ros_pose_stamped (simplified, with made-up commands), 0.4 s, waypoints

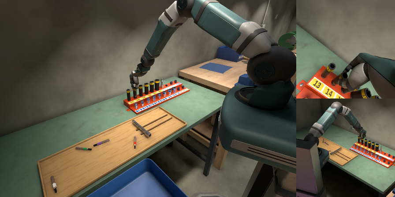R 688 -205 108, 3 7 -100, 90 -43 0, 9, tips 16 30 124, 15 62 126, 6 45 64. Base. Camera 147 557 554, 44 -75 -49, -87 -49 -3
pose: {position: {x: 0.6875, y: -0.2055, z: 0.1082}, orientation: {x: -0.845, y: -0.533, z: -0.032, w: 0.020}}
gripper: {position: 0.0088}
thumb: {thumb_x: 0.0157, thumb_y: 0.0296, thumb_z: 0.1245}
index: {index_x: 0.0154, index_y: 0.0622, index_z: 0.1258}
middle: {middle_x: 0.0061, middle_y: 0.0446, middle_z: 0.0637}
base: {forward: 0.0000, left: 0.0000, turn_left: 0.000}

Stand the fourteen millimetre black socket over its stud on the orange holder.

pose: {position: {x: 0.6875, y: -0.2054, z: 0.1074}, orientation: {x: -0.845, y: -0.533, z: -0.033, w: 0.020}}
gripper: {position: 0.0406}
thumb: {thumb_x: 0.0147, thumb_y: 0.0040, thumb_z: 0.1260}
index: {index_x: 0.0137, index_y: 0.0891, index_z: 0.1271}
middle: {middle_x: 0.0062, middle_y: 0.0436, middle_z: 0.0679}
base: {forward: 0.0001, left: 0.0000, turn_left: 0.001}
